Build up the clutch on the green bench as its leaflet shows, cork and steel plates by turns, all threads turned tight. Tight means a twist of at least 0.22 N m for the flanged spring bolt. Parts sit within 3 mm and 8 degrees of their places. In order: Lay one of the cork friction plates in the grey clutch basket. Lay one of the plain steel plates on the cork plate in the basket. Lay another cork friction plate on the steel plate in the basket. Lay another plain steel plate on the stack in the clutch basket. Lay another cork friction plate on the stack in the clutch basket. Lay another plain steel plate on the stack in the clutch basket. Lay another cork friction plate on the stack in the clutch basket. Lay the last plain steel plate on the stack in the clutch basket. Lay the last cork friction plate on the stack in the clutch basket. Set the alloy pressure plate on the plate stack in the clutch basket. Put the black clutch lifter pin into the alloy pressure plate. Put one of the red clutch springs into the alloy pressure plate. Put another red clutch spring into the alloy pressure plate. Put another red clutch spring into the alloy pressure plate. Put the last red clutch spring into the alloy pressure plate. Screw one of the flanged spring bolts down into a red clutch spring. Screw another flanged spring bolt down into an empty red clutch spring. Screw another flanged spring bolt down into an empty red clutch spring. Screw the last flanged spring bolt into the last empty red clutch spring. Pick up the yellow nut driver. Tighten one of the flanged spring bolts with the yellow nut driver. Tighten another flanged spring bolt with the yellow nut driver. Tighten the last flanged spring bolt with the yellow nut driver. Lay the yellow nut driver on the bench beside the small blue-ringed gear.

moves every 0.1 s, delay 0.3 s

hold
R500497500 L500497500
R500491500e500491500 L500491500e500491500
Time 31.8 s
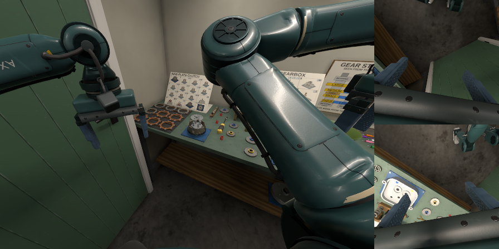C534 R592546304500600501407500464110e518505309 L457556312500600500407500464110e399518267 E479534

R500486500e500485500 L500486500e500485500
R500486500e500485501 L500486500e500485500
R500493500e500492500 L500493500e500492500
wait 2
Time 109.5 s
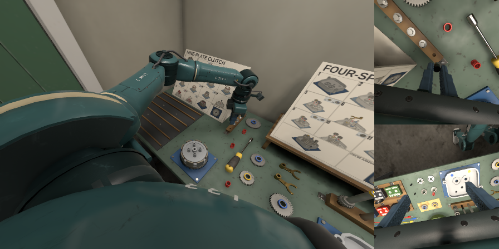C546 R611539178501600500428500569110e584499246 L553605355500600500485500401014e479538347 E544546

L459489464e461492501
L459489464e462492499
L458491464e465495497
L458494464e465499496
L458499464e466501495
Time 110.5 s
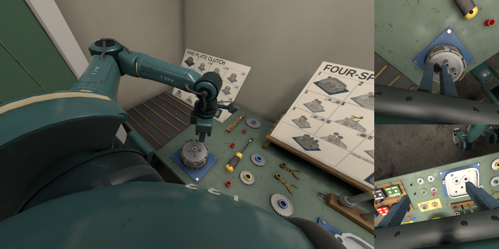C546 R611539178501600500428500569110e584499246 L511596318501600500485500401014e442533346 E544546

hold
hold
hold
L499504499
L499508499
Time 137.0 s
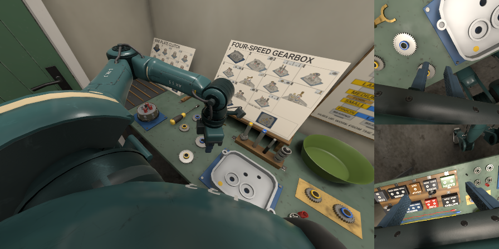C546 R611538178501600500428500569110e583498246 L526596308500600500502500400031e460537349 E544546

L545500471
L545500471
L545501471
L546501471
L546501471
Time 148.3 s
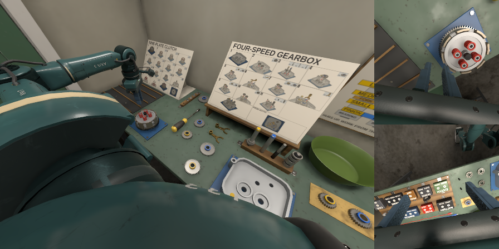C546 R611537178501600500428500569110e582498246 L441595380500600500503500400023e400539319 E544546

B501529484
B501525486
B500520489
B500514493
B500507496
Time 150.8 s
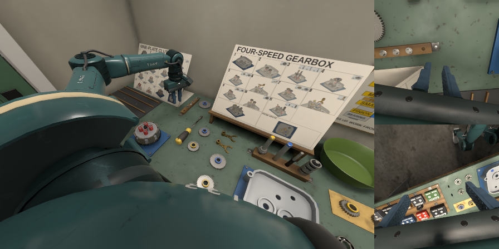C546 R611537178501600500428500569110e583498246 L492603391500600499415500447023e438540345 E544546

L506513513
hold
L499500501
hold
L499501500
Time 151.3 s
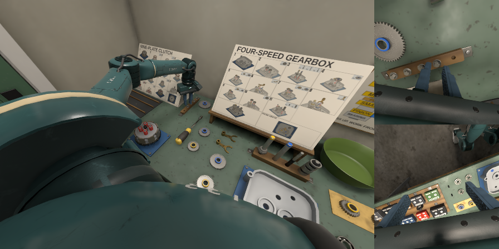C546 R611537178501600500428500569110e583498246 L502613401500600499410499457023e452544348 E544546

L499508499
L499513498500500500477
L499511499
hold
hold
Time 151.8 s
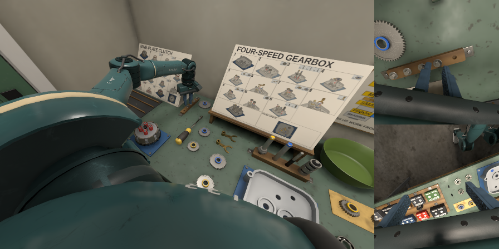C546 R611537178501600500428500569110e583498246 L502615401500600500410500457023e452545348 E544546

hold
hold
L500498500
L500492500
L499483498
L495475489
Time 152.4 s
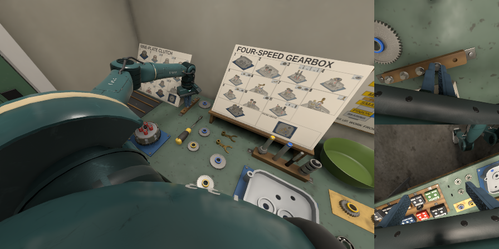C546 R611537178501600500428500569110e583498246 L502617401500600500410500457009e452546348 E544546

L490470480500499500500
L482470469500493500500
L475473462500485500500
L470479461500476500500
L468484465499470500500
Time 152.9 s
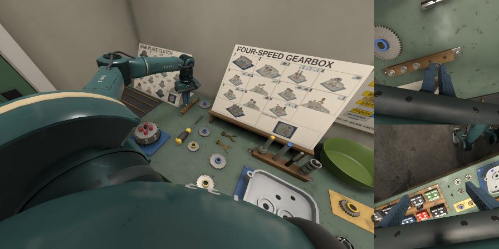C546 R611537178501600500428500569110e583498246 L496603391500600501413500451009e440540345 E544546

L467488468499467500500
L468490470500467500500
L469491470500467500500
L468491469499467500500
L466492467499467500500
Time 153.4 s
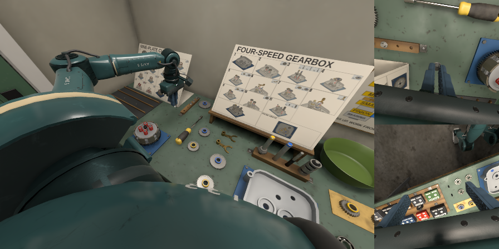C546 R611537178501600500428500569110e583498246 L481596375500600501446501416009e418538334 E544546

L464494466500467500500
Re500500500 L462497464500467500500e466504458
L462500463500469500500e469506454
L469506470499476500500
L479510480499484500500
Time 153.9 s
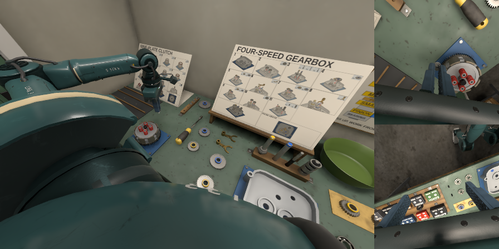C546 R611537178501600500428500569110e583498246 L463593357500600501503501400009e400538316 E544546

L490508491499492500500
L497503497
hold
hold
L500501499500500498500
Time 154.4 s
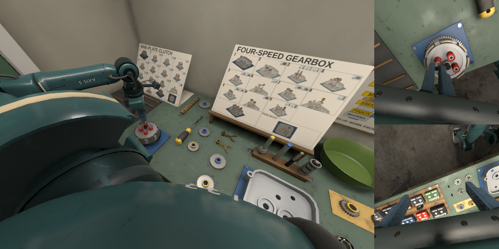C546 R611537178501600500428500569110e583498246 L453596348500600500529500404009e392539303 E544546

L500503499501500496500
L500505498501500495500
L500506499
L500507499
L500508500
L500508500499500499500
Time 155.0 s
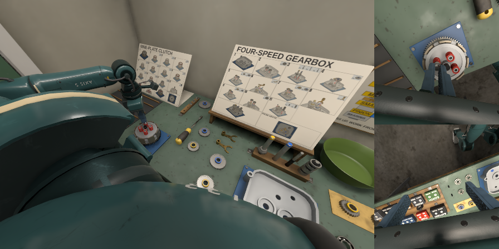C546 R611537178501600500428500569110e584498246 L453597347505600501529500404009e391540300 E544546

hold
hold
hold
L500501500500500500510
L500501500500500500508
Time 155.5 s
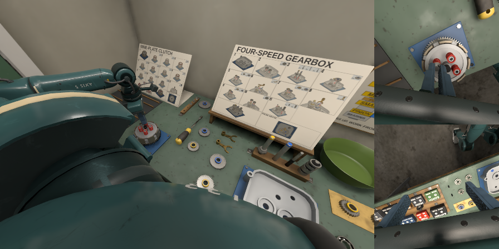C546 R611537178501600500428500569110e583498246 L453599347506600501529499404009e391539300 E544546

L500501500
hold
L500500500500500501500
L501499500499500504500
L501499501499497506500
L501499501499479504500e504502508
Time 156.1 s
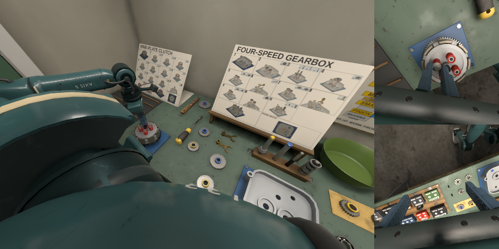C546 R611537178501600500428500569110e583498246 L453599347506600501529499404017e391539300 E544546

L500500500500459501500
L500500500500448500500
L500500500500446500500e500501500
L500499501500446500500
L500500500500446500500
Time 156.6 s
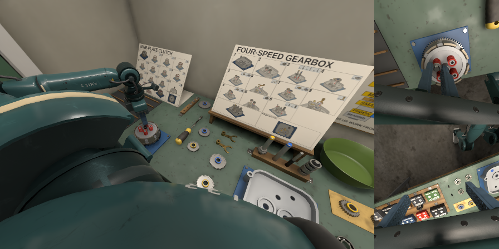C546 R611537178501600500428500569110e584498246 L453599347500600500563500422017e392539303 E544546

L500500500500445500500e500501500
L500500500500445500500
L500500500500446500500e501504500
L500500500500446500500
L500500500500446500500
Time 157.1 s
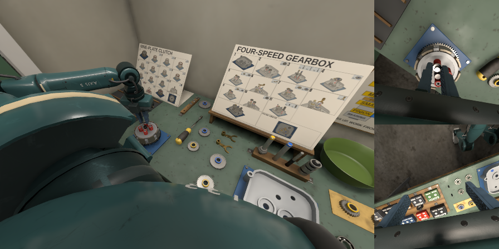C546 R611537178501600500428500569110e583498246 L453598347500600500598500520017e392539303 E544546

L500500500500446500500e500500500
L500500500500446500500
L500500500500446500500e501504500
L500500500500446500500
L500500500500449500500
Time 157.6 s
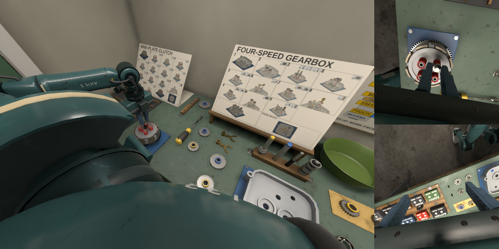C546 R611537178501600500428500569110e583498246 L453599347500600500547500588017e392540303 E544546

L500501500500467500500
hold
L500500500500498500500
hold
hold
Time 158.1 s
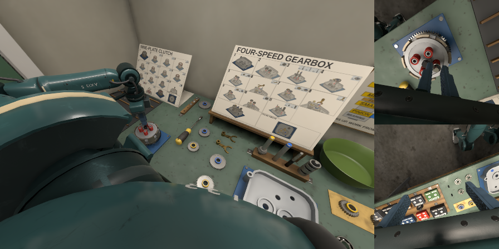C546 R611538178501600500428500569110e584499246 L453600347500600500472500596017e392541303 E544546

hold
hold
hold
L500500499
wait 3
L501500501
L502500501500500500483
hold
hold
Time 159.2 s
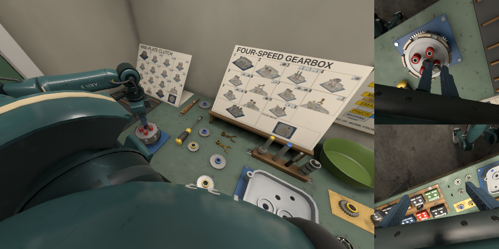C546 R611538178501600500428500569110e584499246 L453600347500600500471500596017e392541303 E544546

hold
L500500500500504500500
L500500500500523500500e500502500
L500500500500544500500
L500500500500554500500e500500500
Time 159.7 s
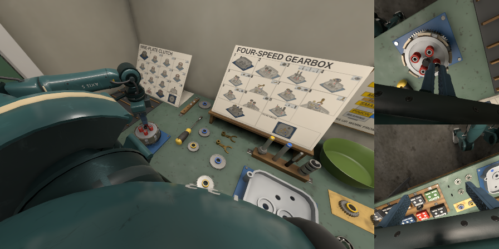C546 R611538178501600500428500569110e584499246 L454600347500600500473500596009e393541304 E544546

L500500500500556500500
L500500500500557500500e500500500
L500500500500557500500
L500500501500557500500e500500500
L501500501500557500500
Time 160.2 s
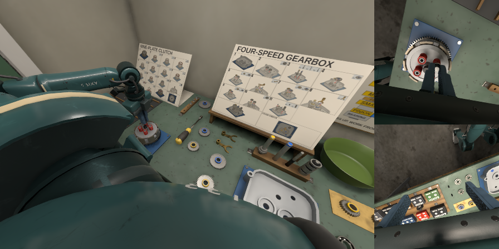C546 R611537178501600500428500569110e583498246 L454599347500600500560500580009e393540304 E544546

L501500501500557500500e501500501
L501500501500557500500
L501500501500557500500e500501500
L501500501500557500500
L501500501500557499500
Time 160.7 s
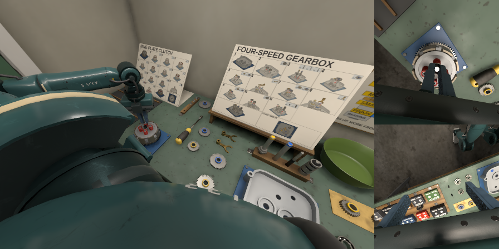C546 R611537178501600500428500569110e584498246 L454599347500600500600500490009e393540304 E544546

L502500501500557499500e500499500
L502500501500557499500
L502500501500558500500e500501500
L502500500500558500500
L502500500500557499500
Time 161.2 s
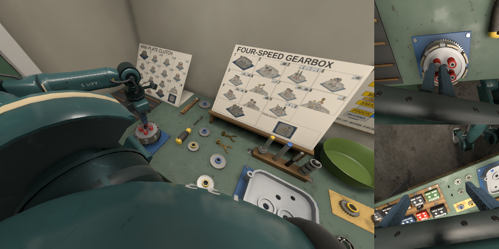C546 R611537178501600500428500569110e584498246 L453599347500600500543500410009e393539304 E544546

L502500500500557499500e500500499
L502500500500557500500
L502500500499557500500e501501501
L502500500499557500500
L502500499499557500500
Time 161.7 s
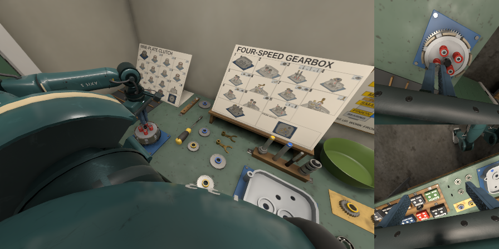C546 R611537178501600500428500569110e584498246 L453599348499600501444500417009e393538304 E544546

L502500499500557500500e500500501
L502500499499557500500
L501500499499557500500e500501501
L501500499499558500500
L501500499499554500500
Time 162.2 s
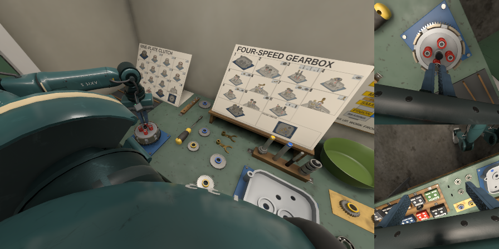C546 R611537178501600500428500569110e584498246 L453599348499600501401499515009e393538304 E544546

L501500499499534500500
L501500499500513500500e499503500
hold
hold
L501500499499500499510
